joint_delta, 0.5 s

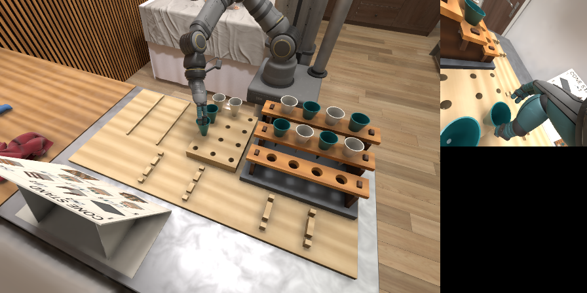R joints 93 45 76 104 -19 40 -47, 470 -167 142, 0 0 -100, 88 47 0, 57, tips 13 4 105, 18 74 106, 4 74 105. Torso joints 516. Base. Camera 955 96 636, -59 -24 -77, -39 92 1

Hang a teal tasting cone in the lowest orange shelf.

R493513478518488469495500t500499500i500500500m500500500 B500500500
